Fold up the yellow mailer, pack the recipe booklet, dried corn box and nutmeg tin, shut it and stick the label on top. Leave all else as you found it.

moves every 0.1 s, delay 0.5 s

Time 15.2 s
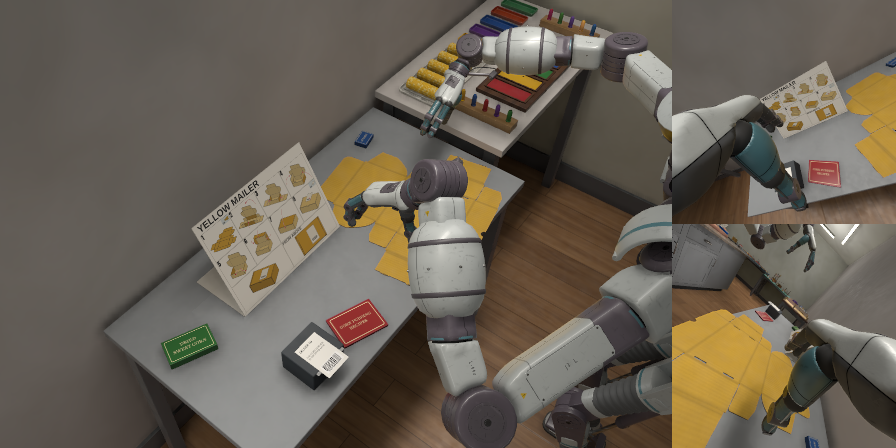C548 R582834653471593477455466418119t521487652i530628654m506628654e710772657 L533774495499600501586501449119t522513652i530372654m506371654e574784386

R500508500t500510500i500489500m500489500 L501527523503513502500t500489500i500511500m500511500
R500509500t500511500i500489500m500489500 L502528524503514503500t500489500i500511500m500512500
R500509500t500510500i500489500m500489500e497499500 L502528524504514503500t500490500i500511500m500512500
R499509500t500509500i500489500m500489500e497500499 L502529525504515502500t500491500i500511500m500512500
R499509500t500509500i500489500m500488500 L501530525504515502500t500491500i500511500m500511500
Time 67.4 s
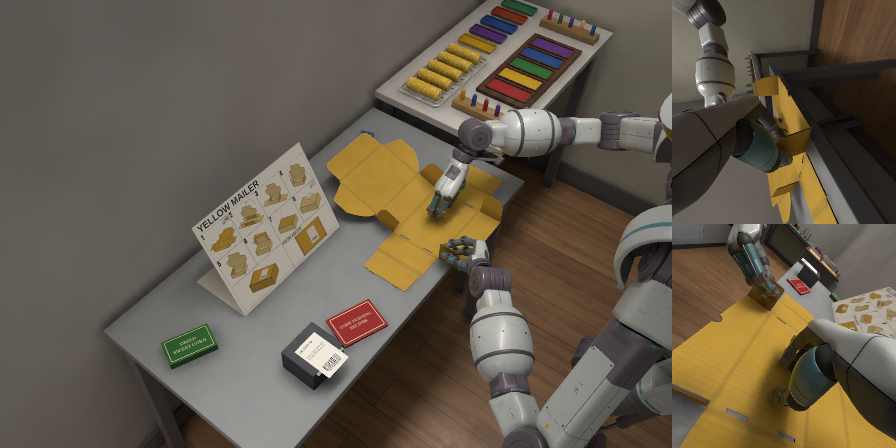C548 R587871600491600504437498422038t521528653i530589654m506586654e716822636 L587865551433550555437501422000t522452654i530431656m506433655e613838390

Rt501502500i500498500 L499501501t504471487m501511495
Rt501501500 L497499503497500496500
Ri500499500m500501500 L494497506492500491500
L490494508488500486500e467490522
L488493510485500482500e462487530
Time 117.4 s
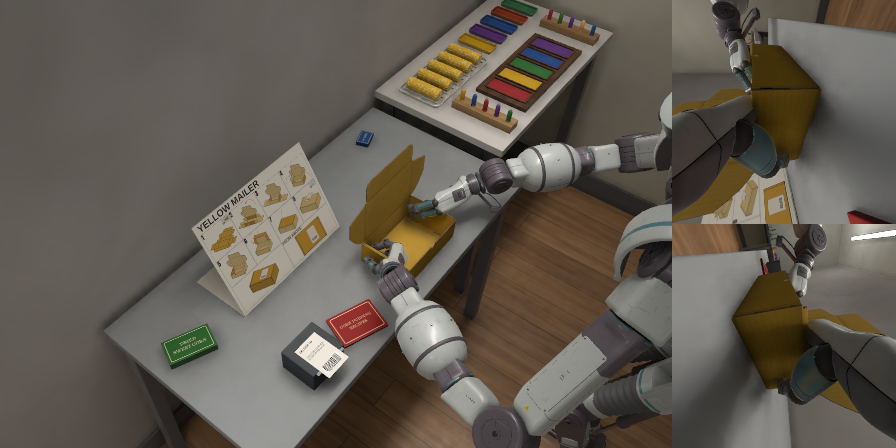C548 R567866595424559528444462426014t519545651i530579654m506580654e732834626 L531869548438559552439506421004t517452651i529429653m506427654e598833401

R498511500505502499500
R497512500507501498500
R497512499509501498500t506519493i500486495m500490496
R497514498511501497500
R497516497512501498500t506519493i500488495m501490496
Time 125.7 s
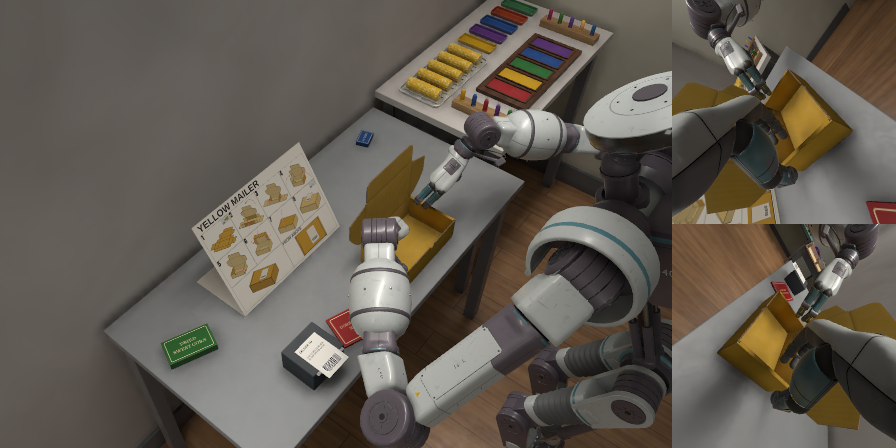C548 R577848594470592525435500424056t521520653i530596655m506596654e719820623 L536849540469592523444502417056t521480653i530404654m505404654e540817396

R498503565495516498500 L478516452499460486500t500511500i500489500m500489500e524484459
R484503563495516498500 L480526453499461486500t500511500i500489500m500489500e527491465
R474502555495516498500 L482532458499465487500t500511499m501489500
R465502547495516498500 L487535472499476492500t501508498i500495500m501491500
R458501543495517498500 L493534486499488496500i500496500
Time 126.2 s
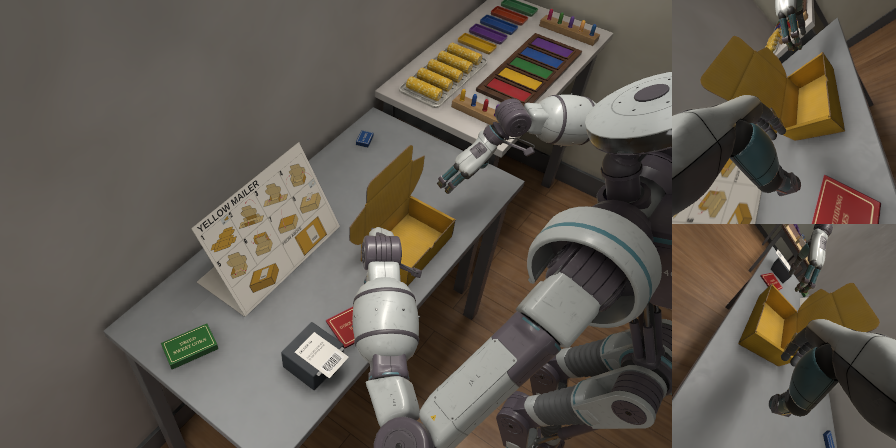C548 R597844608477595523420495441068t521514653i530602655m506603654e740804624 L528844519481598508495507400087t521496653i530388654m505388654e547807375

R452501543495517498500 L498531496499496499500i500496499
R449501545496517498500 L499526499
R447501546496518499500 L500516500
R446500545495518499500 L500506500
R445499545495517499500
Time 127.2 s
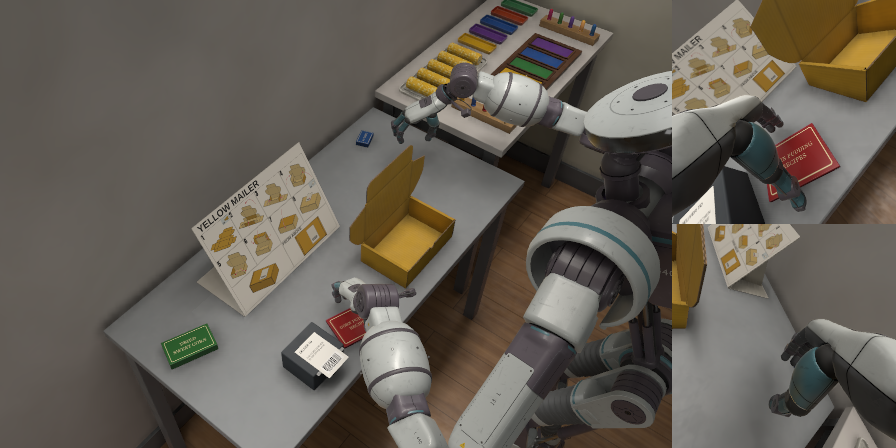C548 R560845659494599510400495497068t521514653i530602655m506603654e692817628 L520867499500600501552501414119t522513651i530371653m506371654e560810364

R467499525499510499500
R474499518500507500500
R484499510501504500500
hold
L501500500
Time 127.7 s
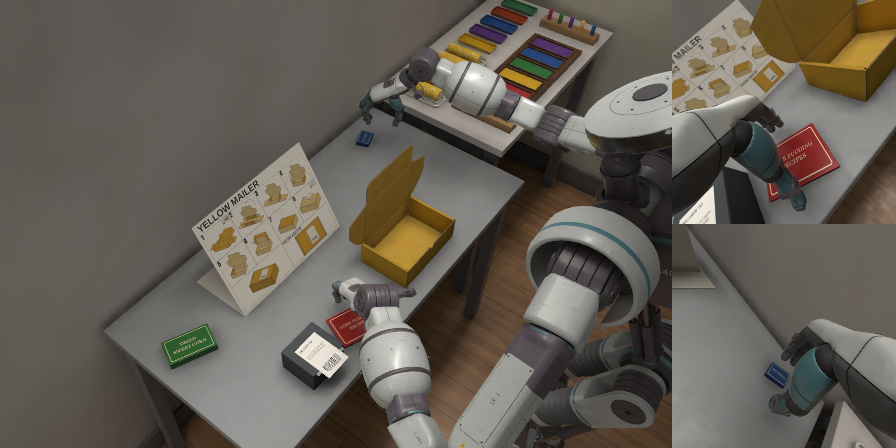C548 R538846678499600502402499521068t521514653i530602655m506603654e665813627 L520867499500600501552501414119t522513652i530371653m506371654e560810364

hold
hold
hold
R499500500 L499499500
R499499501 L499498500
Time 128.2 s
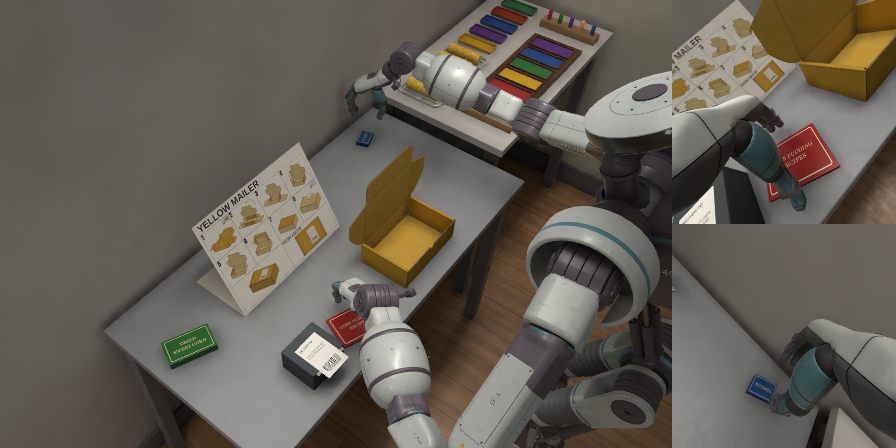C548 R527846686500600500405500532068t521514653i530602655m506603654e651807625 L520867499500600501552501414119t522513652i530371653m506371654e560810364

hold
R500499500
hold
hold
hold
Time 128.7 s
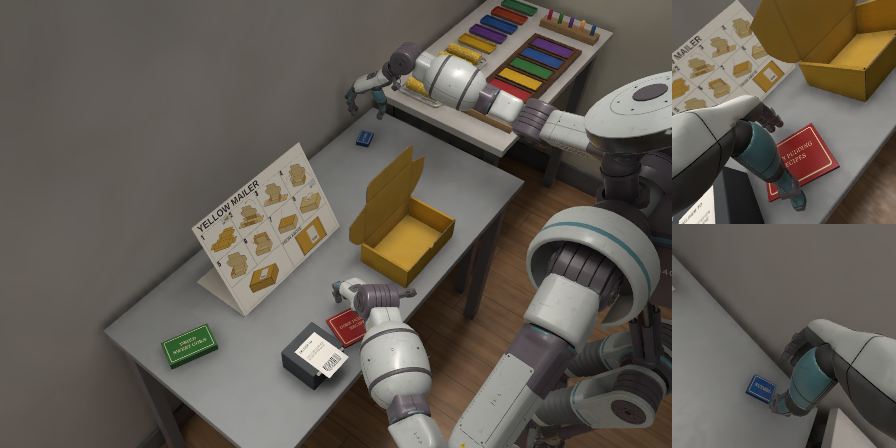C548 R527845686500600500405500532068t521514653i530602655m506603654e651807625 L520867499500600501552501414119t522513652i530371653m506371654e560810364

Li498500500m499515501
Li495499500m500551485
Lt500501500i493500499m502570456
Li494500499m503556445
Lm502526458
hold
Lm500502492
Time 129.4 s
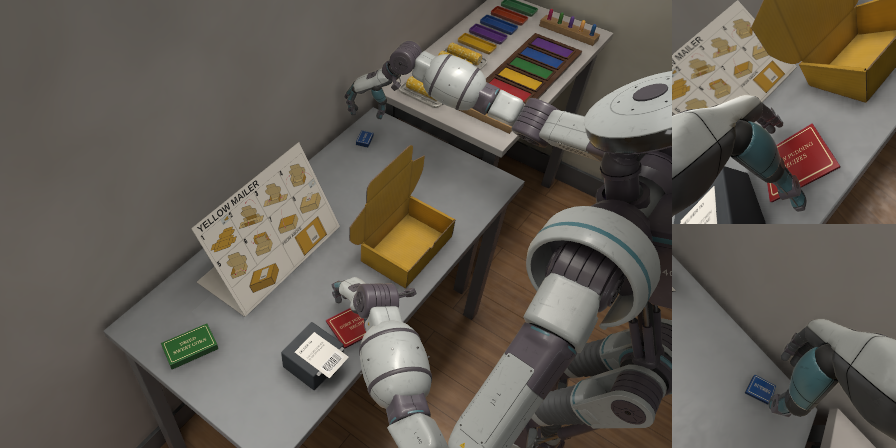C548 R527845686500600500405500532068t521514653i530602655m506603654e651807625 L520866499500600501552501414113t522513652i528370653m506389654e560810364

Lm500500494
hold
L501503500t500498501i500497499
L501509500t500499501i500496499
L502514499499500500500t500498501i500497499
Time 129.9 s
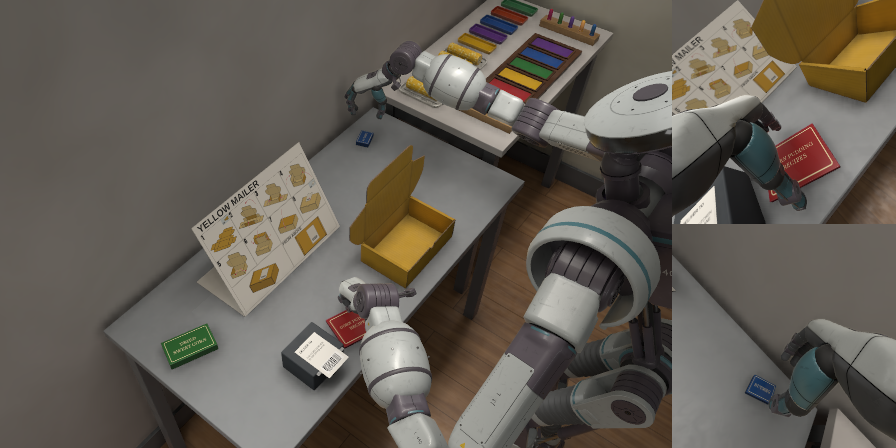C548 R527845686500600500405500532068t521514653i530602655m506603654e651807625 L520866499500600501552501414083t522514652i522376654m508446598e560810364

L501515499t500499500i500496499
L500514500i500498499
L500513500
L500509500
L500504500
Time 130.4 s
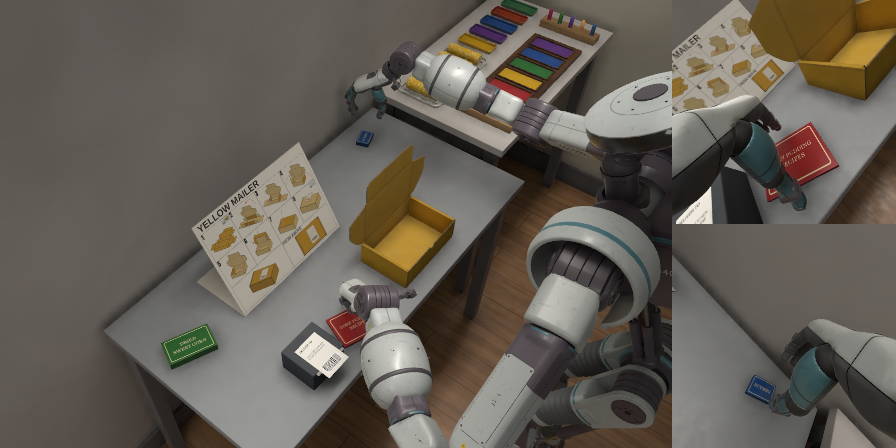C548 R527845686500600500405500532068t521514653i530602655m506603654e651807625 L521869498500600500552501414083t522513652i522374654m508445593e561811364

hold
hold
hold
L500500500
L500499500t499494502i499508502
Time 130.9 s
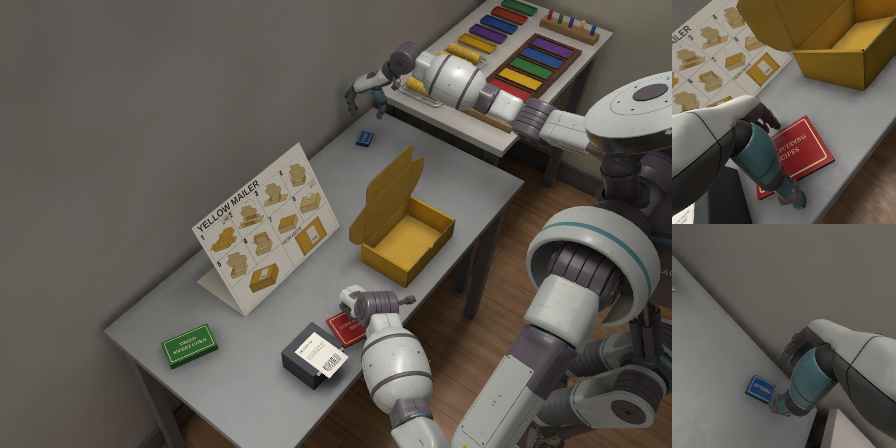C548 R527845686500600500405500532068t521514653i530602655m506603654e651807625 L521874498500600500552500414083t522512652i522372653m508445593e563813365

Lt500490502i500511502
Lt500491501
Lt500495500i500506500
Lt500497499i500505500
Lt500496500i500506500
Lt500495500i500507500
Lt500494500i500507500
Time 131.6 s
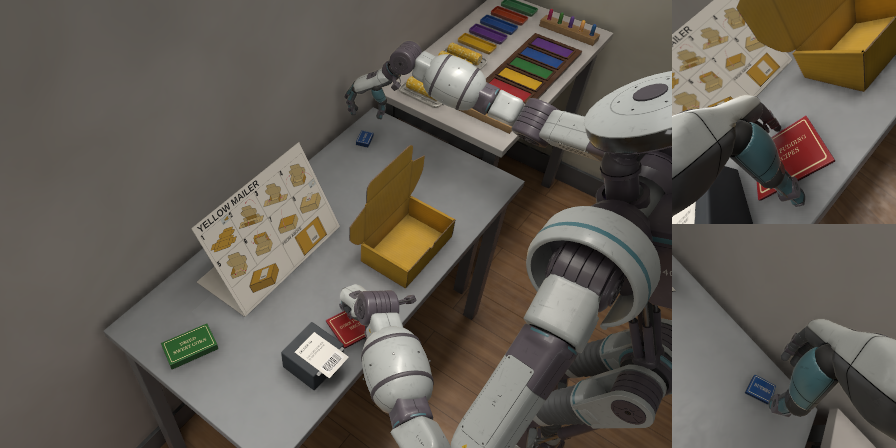C548 R527845686500600500405500532068t521514653i530602655m506603654e651807625 L521874499500600500552500414072t521505654i521380655m508445593e563813365

Lt500498501i500503501
Lt500493501i500507501m500500499
Lt500489502i501511502m501501496
Lt500486501i501514501
Lm500500496
Lm500500496
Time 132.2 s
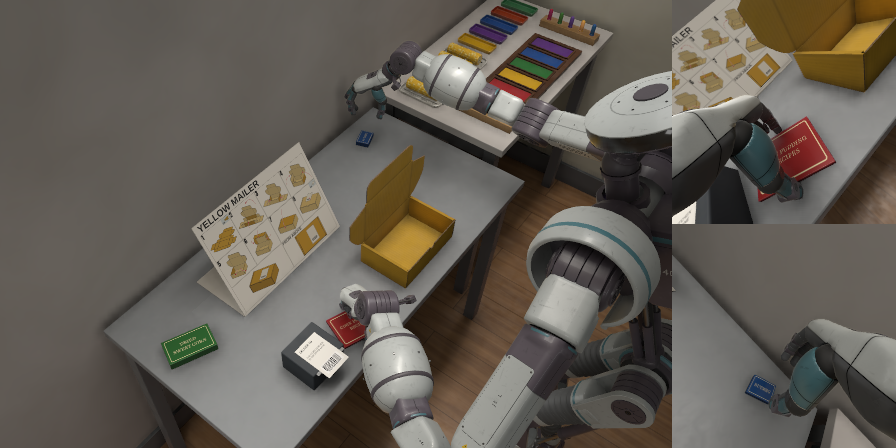C548 R527845686500600500405500532068t521514653i530602655m506603654e651807625 L521874499499600501552501414066t521502653i521385654m508445593e563813365

Lt501487501m500500496
Lm500500496
hold
Lm500500496
hold
Lm500500496
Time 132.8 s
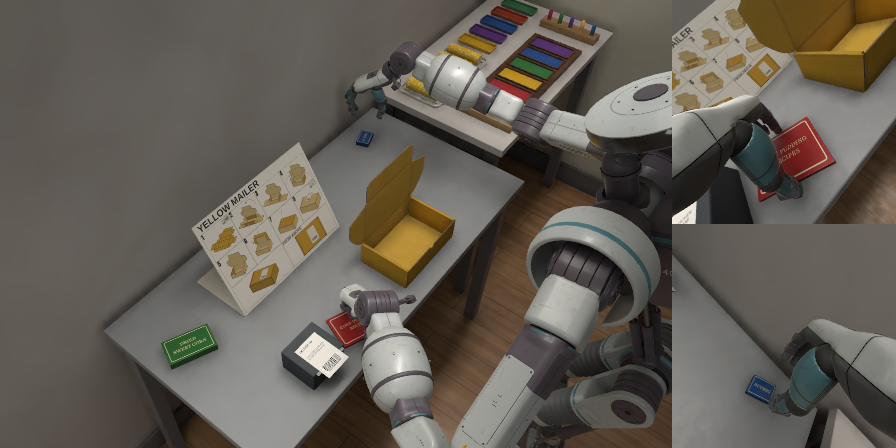C548 R527845686500600500405500532068t521514653i530602655m506603654e651807625 L521874499499600500552501414064t521501653i521386654m509446586e563813365

hold
L500501500
L500499500m500498498
L500493500
L500484500
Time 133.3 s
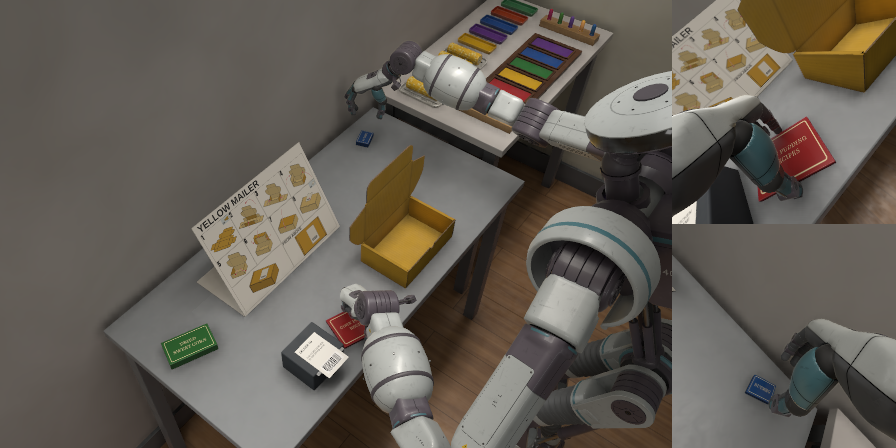C548 R527845686500600500405500532068t521514653i530602655m506603654e651807625 L521874499499600500552501414064t521501653i521386654m509446581e563813365

L500472500
L500465500
L500464500
L500469500
L500481500
hold
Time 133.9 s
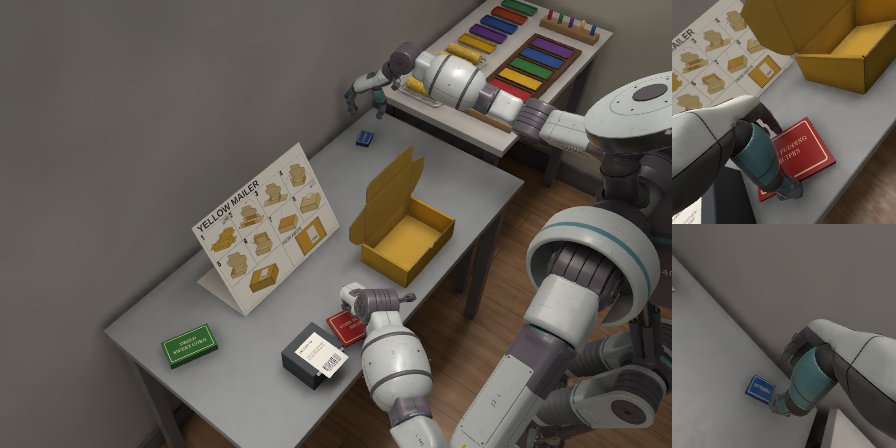C548 R527845686500600500405500532068t521514653i530602655m506603654e651807625 L521869499499600500552500414065t521501653i521386654m509444578e561810364

hold
hold
L507494512500507501500
L515486524500515502500
L522480535500521503500
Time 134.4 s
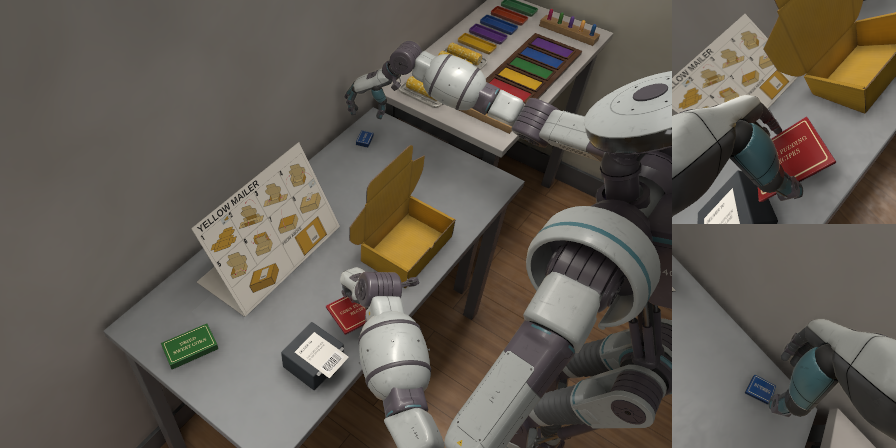C548 R527845686500600500405500532068t521514653i530602655m506603654e651807625 L521855498499600500552500414065t521501653i521386654m509444578e557804363

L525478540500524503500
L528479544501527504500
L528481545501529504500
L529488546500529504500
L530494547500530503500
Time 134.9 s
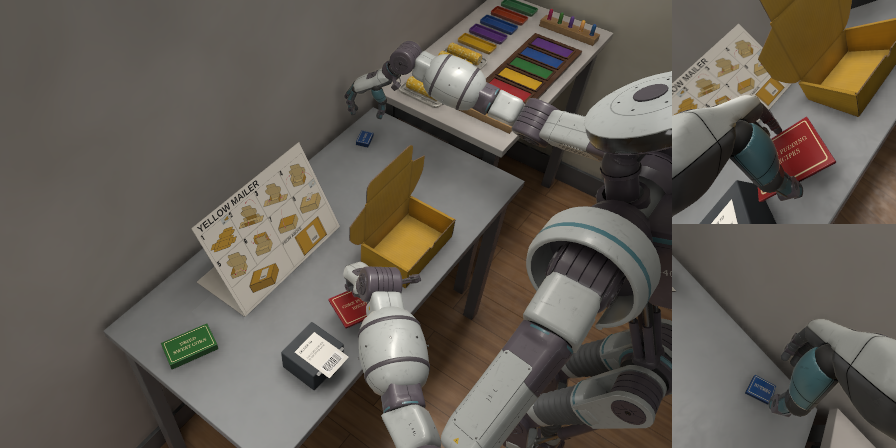C548 R527845686500600500405500532068t521514653i530602655m506603654e651807625 L524852505497600500540501408065t521501653i521386654m509444578e552807369

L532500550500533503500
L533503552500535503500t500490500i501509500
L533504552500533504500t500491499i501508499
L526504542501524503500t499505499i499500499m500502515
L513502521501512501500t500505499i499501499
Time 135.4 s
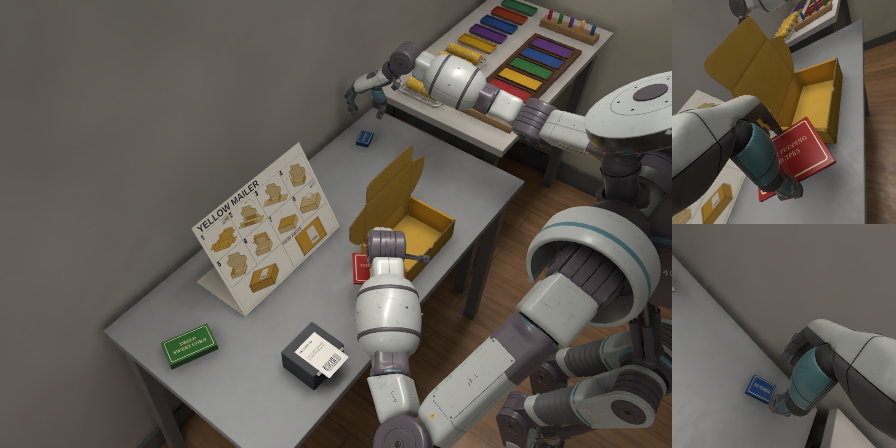C548 R527845686500600500405500532068t521514653i530602655m506603654e651807625 L537844525491600503497502400065t521501653i521386654m509444578e543815387

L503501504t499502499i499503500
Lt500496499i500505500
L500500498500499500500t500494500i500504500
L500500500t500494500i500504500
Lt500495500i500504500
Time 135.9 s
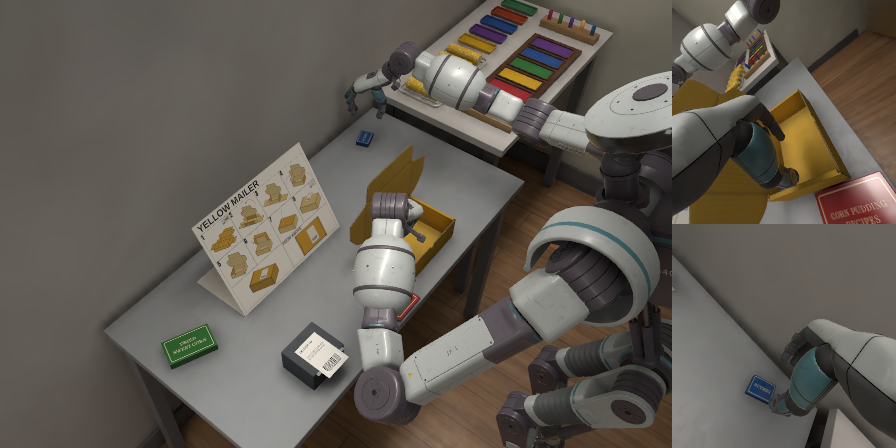C548 R527845686500600500405500532068t521514653i530602655m506603654e651807625 L552845550487599509445500416039t522483654i522404655m509445581e535824419

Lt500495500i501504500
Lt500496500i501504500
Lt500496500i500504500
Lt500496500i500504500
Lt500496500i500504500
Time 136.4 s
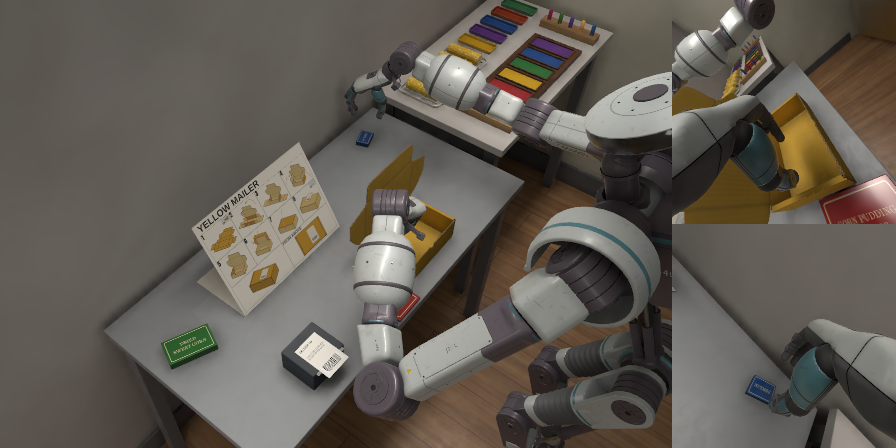C548 R527845686500600500405500532068t521514653i530602655m506603654e651807625 L553845551487599509443500418035t522482653i522408654m509446593e535825420

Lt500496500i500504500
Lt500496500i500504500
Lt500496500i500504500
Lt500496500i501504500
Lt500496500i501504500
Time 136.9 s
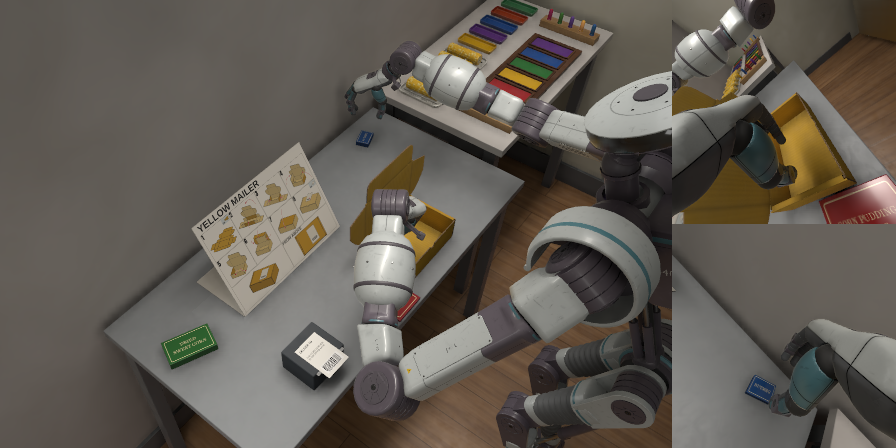C548 R527845686500600500405500532068t521514653i530602655m506603654e651807625 L553845551487599509443500418026t521476653i522413654m509446593e535825420

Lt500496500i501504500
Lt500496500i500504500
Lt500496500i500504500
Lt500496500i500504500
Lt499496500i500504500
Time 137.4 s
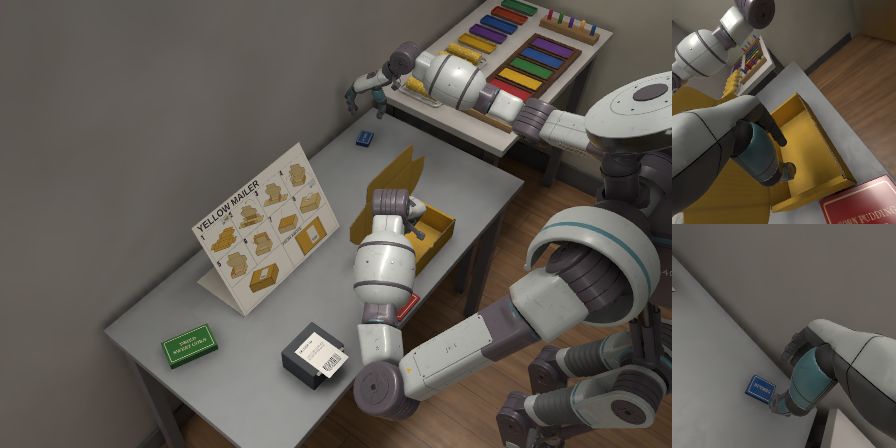C548 R527845686500600500405500532068t521514653i530602655m506603654e651807625 L553845551487599509443500418018t522471653i523419655m509446593e535825420

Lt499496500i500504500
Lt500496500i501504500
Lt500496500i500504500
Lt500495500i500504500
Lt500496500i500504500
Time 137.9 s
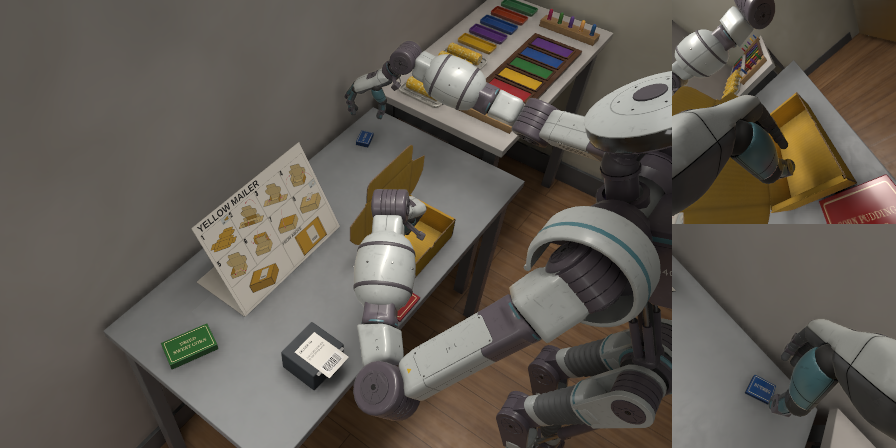C548 R527845686500600500405500532068t521514653i530602655m506603654e651807625 L553845551487599509443500418009t522465653i524425655m509446593e535825420

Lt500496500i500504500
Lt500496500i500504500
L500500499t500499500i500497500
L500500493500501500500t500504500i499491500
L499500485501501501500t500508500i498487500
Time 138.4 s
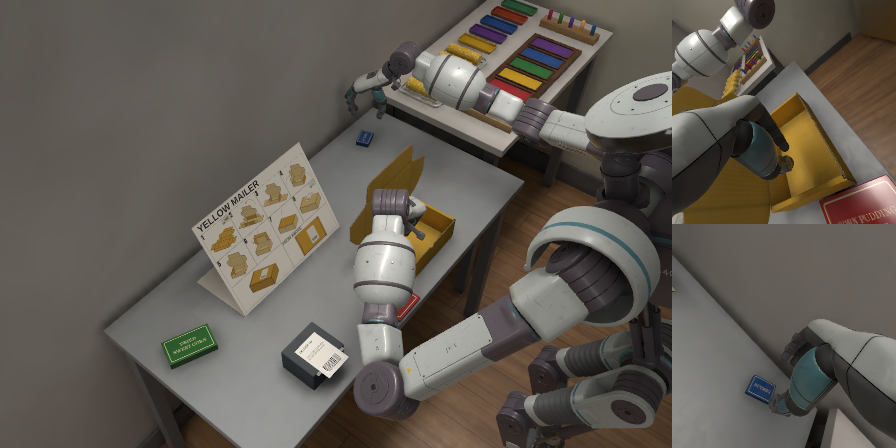C548 R527845686500600500405500532068t521514653i530602655m506603654e651807625 L553845551487599509443500418001t521460653i524430655m509446593e535825420

L498500478501502501500t500511500i498486500
L498500473501502501500t500512500i498487500
L498501471501503501500t500512500i499488500
L498502470501503502500t500512500i499489500
L498501471t500512500i499489500
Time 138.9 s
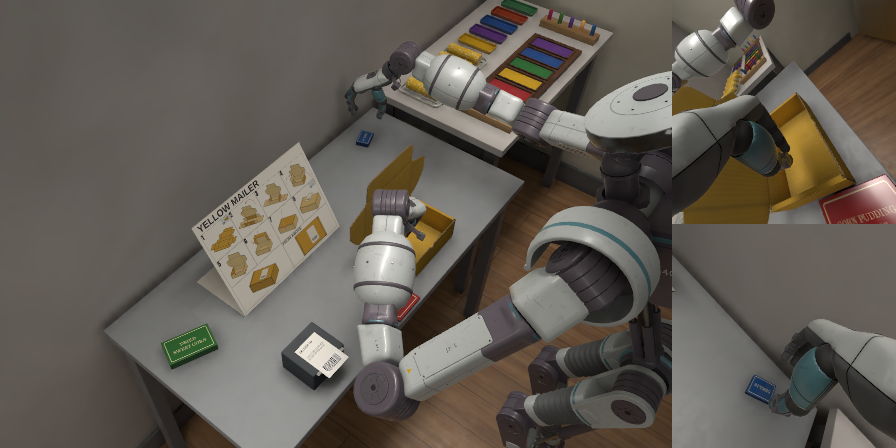C548 R527845686500600500405500532068t521514653i530602655m506603654e651807625 L553845551487599509443500418000t521456653i525431655m509446593e535824419

L499501471500501501500t500512500i499489499
L500503473501501501500t500512500i499488499
L501504474t500511500i500488500
L502507474501500501500t500511500i500488500
L503509474t500511500i500489500
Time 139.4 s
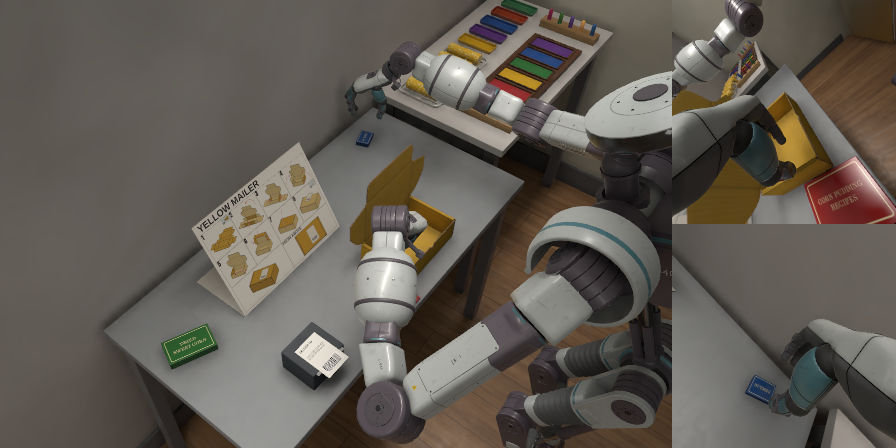C548 R527845686500600500405500532068t521514653i530602655m506603654e651807625 L552845537485598512440500420024t521473653i522411655m509446593e537819404

L503512475500500501500t500512500i500489500
L503514477500500501500t500512500i500489500
L502514482501500501500t500512500i500490500
L501514487t500511499i500491499
L500514494t500508498i500493498
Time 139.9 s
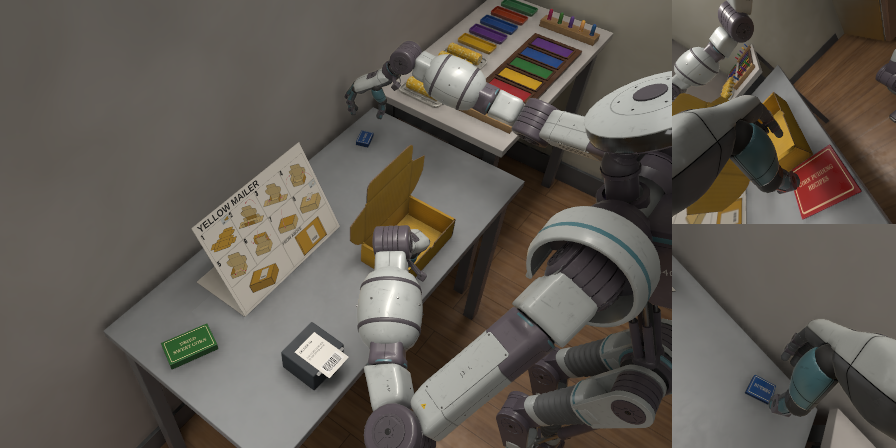C548 R527845686500600500405500532068t521514653i530602655m506603654e651807625 L552847523483597514439500421050t521490653i521393655m509446593e540811387

L500514498
L500514500t500502499
L501514500
L501514500
L500515500
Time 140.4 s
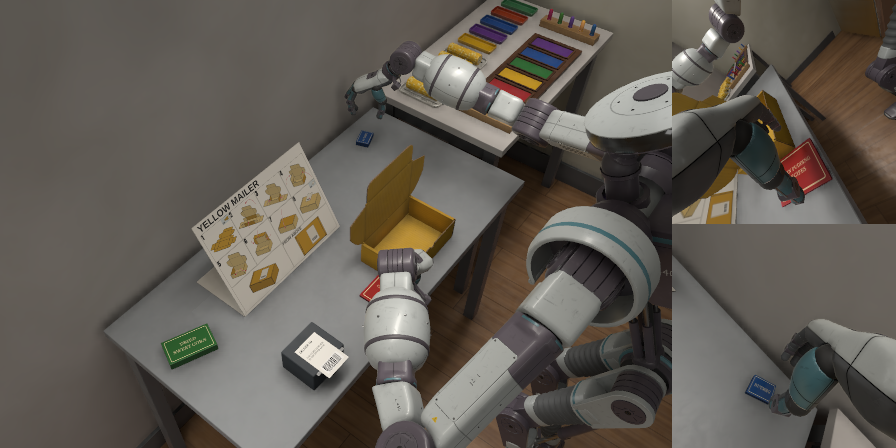C548 R527845686500600500405500532068t521514653i530602655m506603654e651807625 L554854513481597515439500421080t521510653i521374654m509446593e545803374

L499515500
L500515500
L500514500
L500513500t500496502i500499500
L500513500t500499501i500495499
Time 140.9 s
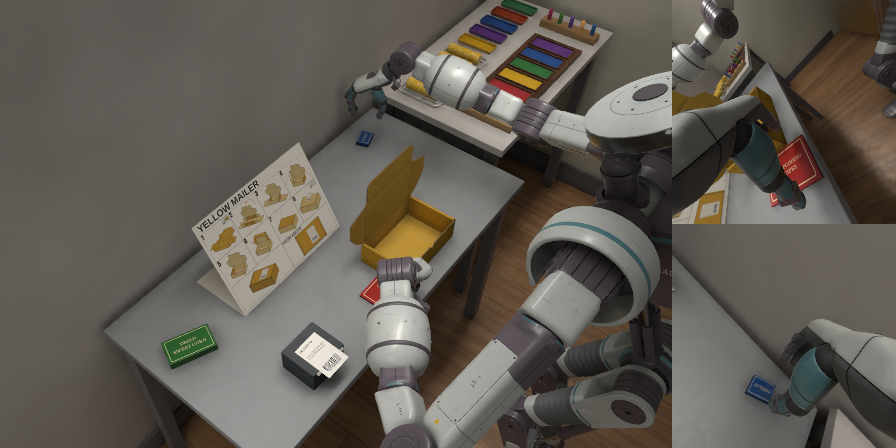C548 R527845686500600500405500532068t521514653i530602655m506603654e651807625 L554861513481597515439500421081t521513652i521377655m509446593e547806374

L501514500t500493501i500501500
L501513499t500493501i500505500
L500509499t501494500i500505500
L499505500t501497501i500500499
Lt500499500i500492498
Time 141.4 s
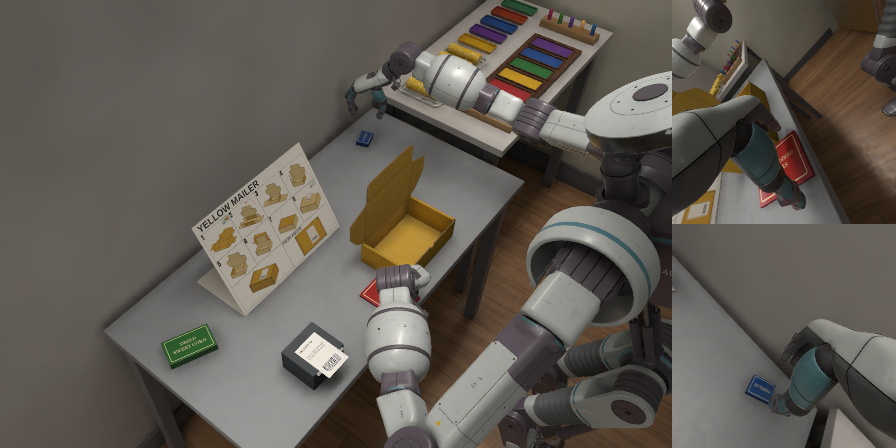C548 R527845686500600500405500532068t521514653i530602655m506603654e651807625 L554868513481597515439500421081t521513652i521377655m509446593e548808374

hold
Lt500503499i500495499
Lt500497501i500505500m500500497
Lt500491502i500511501m500501496
Lt500498500i500498499m500500501
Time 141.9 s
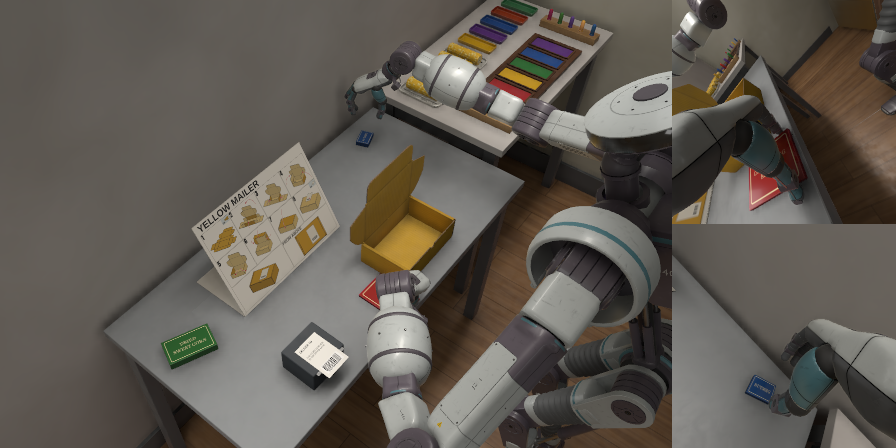C548 R527845686500600500405500532068t521514653i530602655m506603654e651807625 L554873513481597515439500421069t522505654i521385657m509446593e550810374

Lt500504499m500500502
Lt500501500i501500500m500499501
Lt500494501i500508501m500500496
Lt500489502i500512502
L499500498t500501499i500498499m500500502
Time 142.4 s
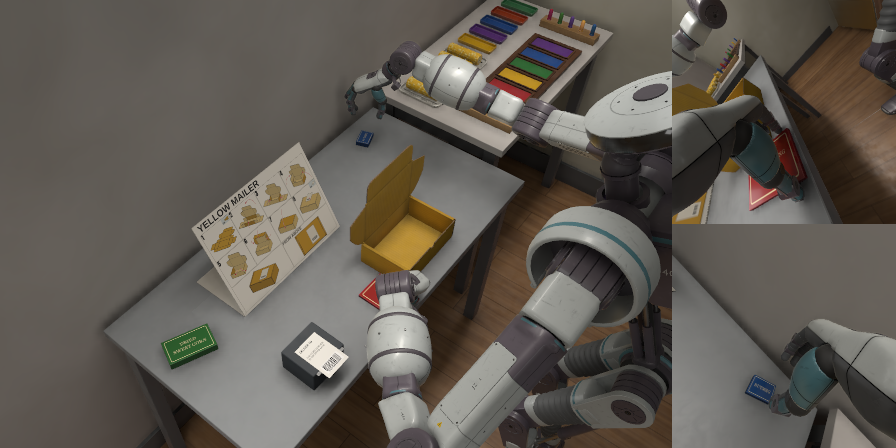C548 R527845686500600500405500532068t521514653i530602655m506603654e651807625 L554873513481597515439500421067t522503654i521385656m509446591e550810374

L495500495t500502500i500499500m500500503
L492500491t500498500i500504500m500499500
L488500487t500491501i500510501m500500496
L486500485t500490501i500510501
L485500484m500500496
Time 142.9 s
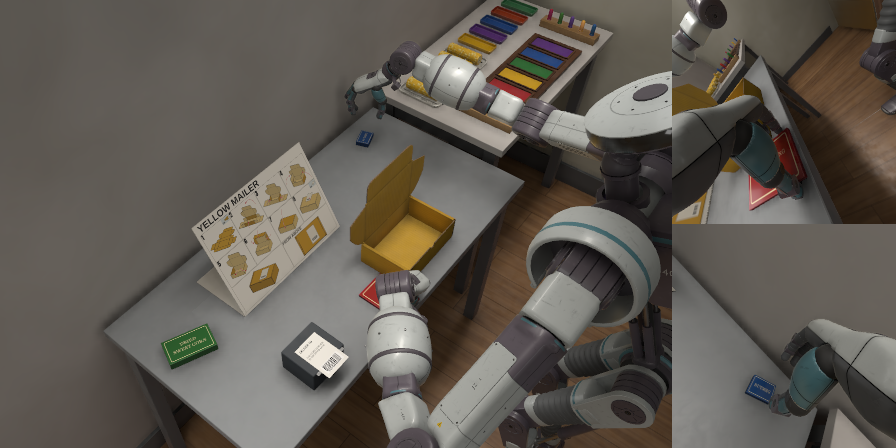C548 R527845686500600500405500532068t521514653i530602655m506603654e651807625 L554873513481597515439500421065t521501655i521385656m509446589e550810374

L487500484i500509501m500500496
L488500487i501509501m500500496
L491500491t501493501i501507501
L495500495t500497500i500503500m500500501
Lt500501500i499500500m500500503
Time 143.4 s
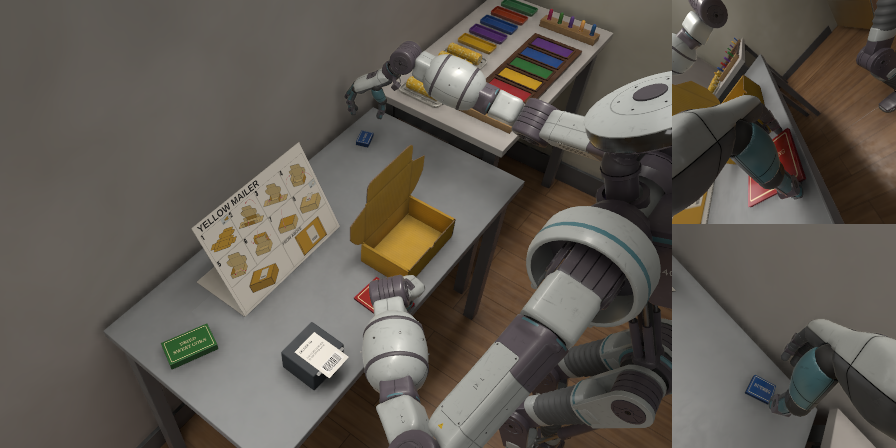C548 R527845686500600500405500532068t521514653i530602655m506603654e651807625 L548873507481597515439500421065t521501654i521385655m509446588e549802369

Li500499500
Lt500501500i500499500m500500501
Li500499500
Lt500502500i500497500
Lt500507499i500492499m500500502
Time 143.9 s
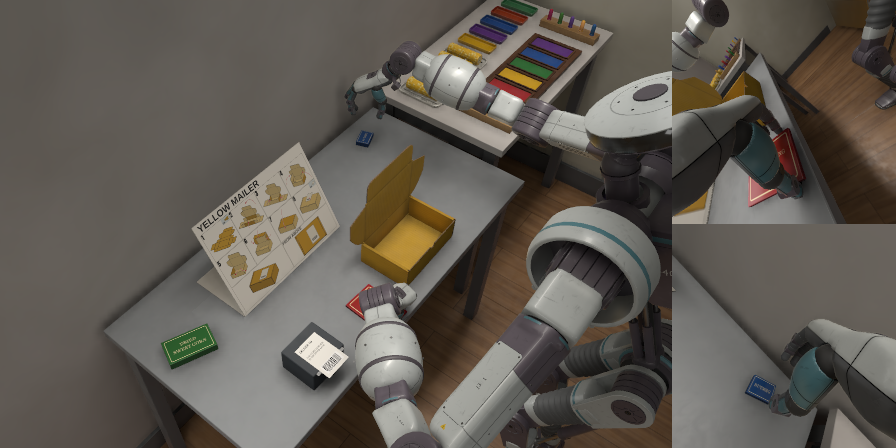C548 R527845686500600500405500532068t521514653i530602655m506603654e651807625 L544873502481597515439500421066t521501654i521385655m509446585e549797366

Lt500509498i500490498m500500504
Li500492498m500500505
hold
Lt500502499i500497499m500500502
Lm500500501
Lm500500501
hold
